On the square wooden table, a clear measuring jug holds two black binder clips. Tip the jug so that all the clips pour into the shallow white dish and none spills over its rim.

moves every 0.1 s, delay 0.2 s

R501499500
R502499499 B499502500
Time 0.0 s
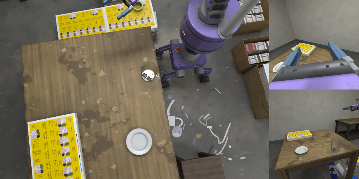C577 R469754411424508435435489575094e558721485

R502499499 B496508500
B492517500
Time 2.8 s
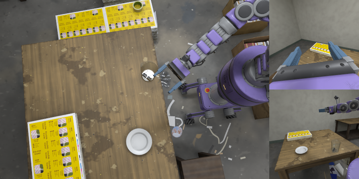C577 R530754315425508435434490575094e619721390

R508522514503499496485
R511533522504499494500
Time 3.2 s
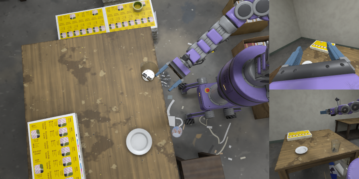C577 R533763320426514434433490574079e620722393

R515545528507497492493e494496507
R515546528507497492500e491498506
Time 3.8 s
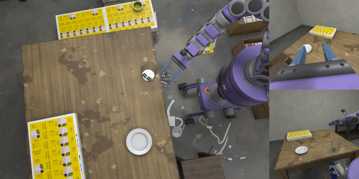C577 R542793339434536434428493569057e616724399

R514548525507498491493
R514549524507498492500
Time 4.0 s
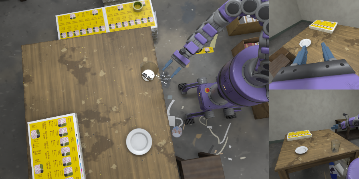C577 R545804344438543435426494567050e613726401

R513549523507498492493
R511550521507498491500
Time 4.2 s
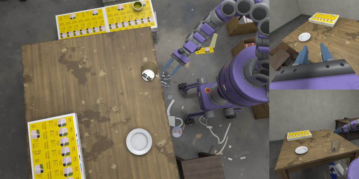C577 R548815350442550436424496565043e611731404

R510550519507499491500
R507549514507498492500
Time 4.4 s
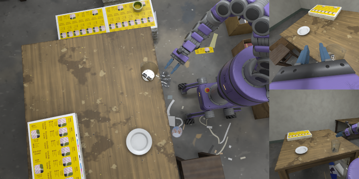C577 R550826355446556437423498564036e607736406

R504547508506499494500e477528497
R498536501504500496500
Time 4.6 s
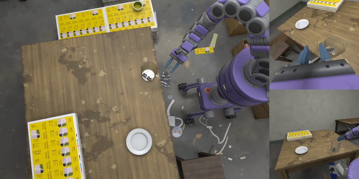C577 R552837358451562439422500562036e603742407

R496524495
R497510495
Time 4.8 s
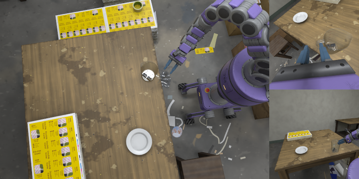C577 R552846359454565440421501562036e598748406

R500502497
hold
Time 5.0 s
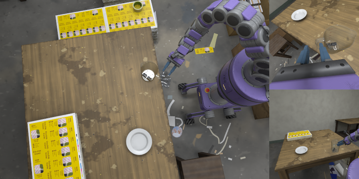C577 R551849358454566440421501562036e597751405

hold
hold
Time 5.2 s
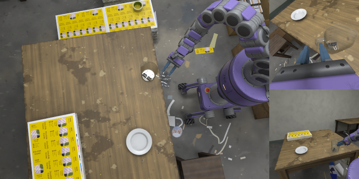C577 R551849358454566441421500562036e597751405

hold
R502497499
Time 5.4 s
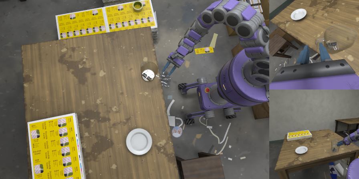C577 R551849358454566441422500562036e597751405

R502496498
hold
hold
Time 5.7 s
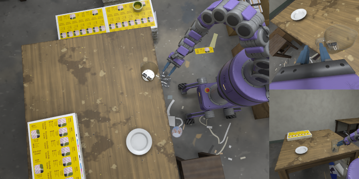C577 R551849357454566441422500562036e597750405

hold
R500508501498500502500
R500519502495500505500
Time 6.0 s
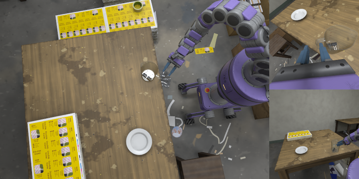C577 R551849357454566441422500562036e597750405

R499529502492500506500
R498532500491501508500
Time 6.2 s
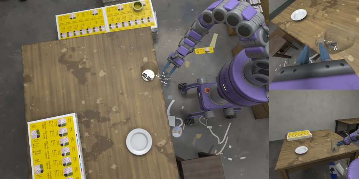C577 R550851358452564439421500562036e597757408

R495528496490501509500
R493522491490501509500
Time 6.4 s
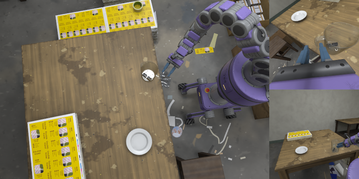C577 R550858358450557435421501562036e596768412

R489517486494501506500
R487513483
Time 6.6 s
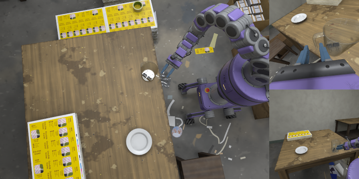C577 R549864357446549431421501562036e595778412

R488508483500501501500
R490507485
